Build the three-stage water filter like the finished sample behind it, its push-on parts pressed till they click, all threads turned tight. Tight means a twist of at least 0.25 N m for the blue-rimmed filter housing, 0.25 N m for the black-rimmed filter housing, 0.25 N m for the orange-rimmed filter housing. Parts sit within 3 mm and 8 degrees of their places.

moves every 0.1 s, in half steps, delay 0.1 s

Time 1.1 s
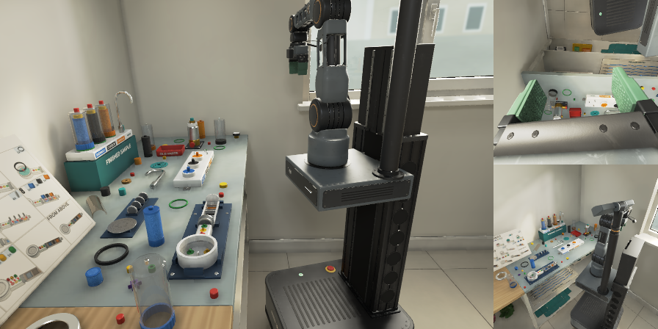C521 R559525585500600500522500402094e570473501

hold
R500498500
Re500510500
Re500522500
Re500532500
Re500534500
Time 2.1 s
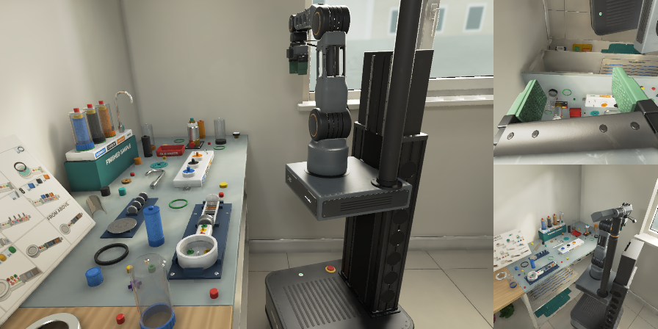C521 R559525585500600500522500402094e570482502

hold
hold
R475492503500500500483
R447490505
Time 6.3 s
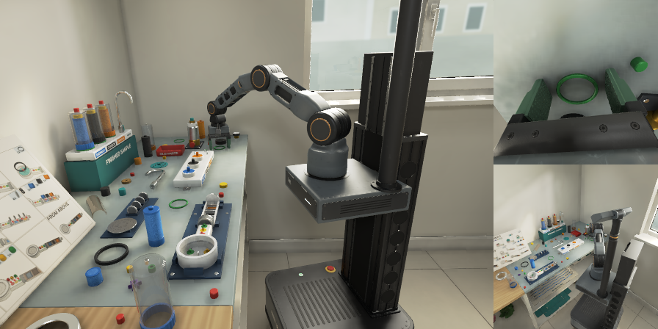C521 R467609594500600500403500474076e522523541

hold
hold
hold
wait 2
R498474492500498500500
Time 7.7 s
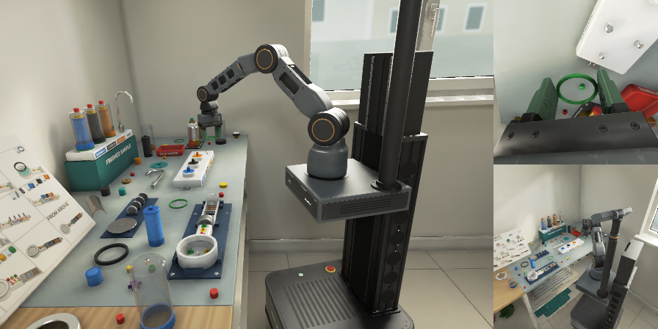C521 R461589566500600501419500441057e526505523

R470470370498440499500
R470470370498440499500
R471476373500442500500
R472496386499450502500
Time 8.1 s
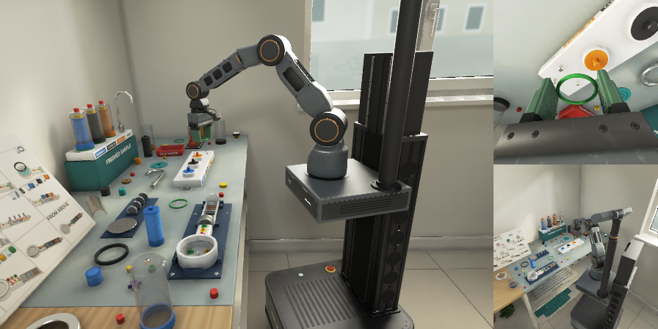C521 R455582539501600500452501413057e527499511

R478516404497460501500
R484528431498474499500
R489528453500484500500
R495518478
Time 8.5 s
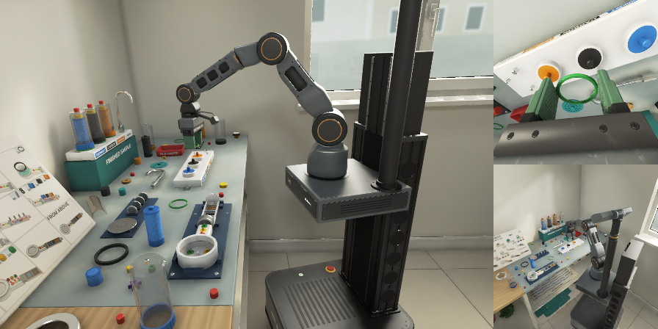C521 R450584519500600500479500402057e526499503

hold
hold
hold
R507508493
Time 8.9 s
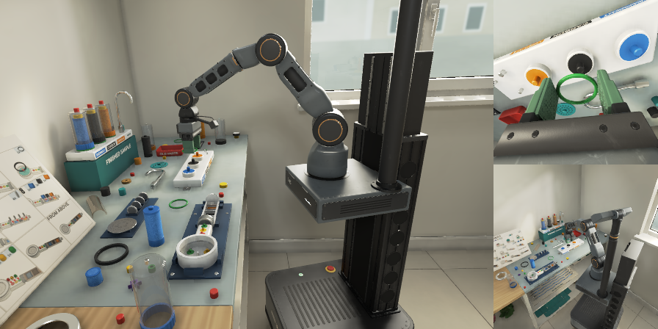C521 R450586516500600500482500402057e525499502

R515518488
R515524488500498500500
R510524492
R505516496
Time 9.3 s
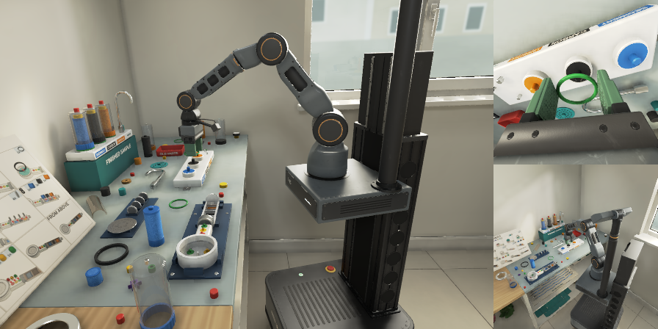C521 R452589514500600500482500402057e525499501

R501506498
hold
hold
R498506499
R498514499
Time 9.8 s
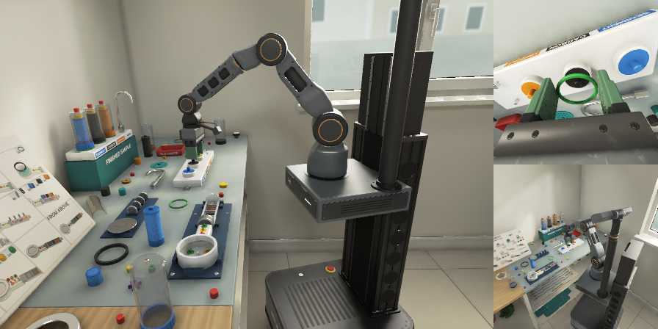C521 R452591514500600500483500401057e525499501

R498526499
R500532500
R500530500
R500522500
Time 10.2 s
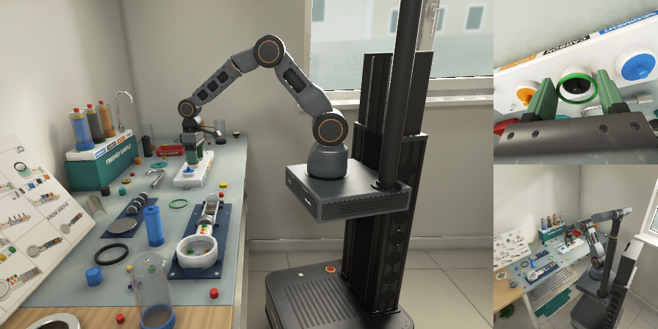C521 R452596514500600500483500401057e523501502

R500518500
R500518500
R500516500
R500514500
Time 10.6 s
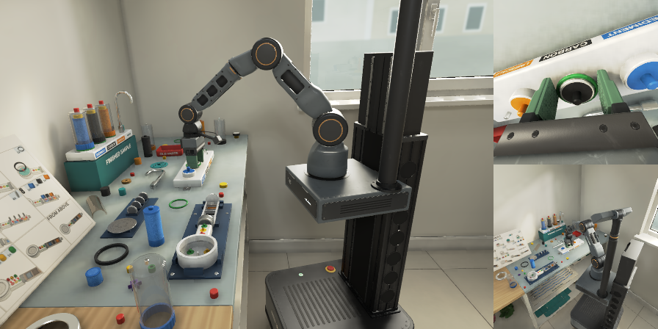C521 R452600514500600500483500401057e521502502

hold
R500504500
hold
hold
R500500500500500500500
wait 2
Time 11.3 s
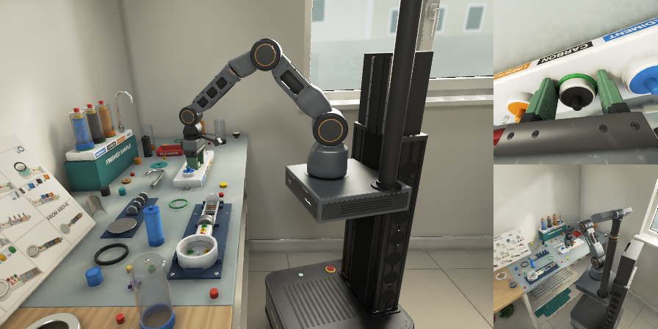C521 R452602514500600500483500401057e520503502

hold
R500500500500500500515
hold
hold
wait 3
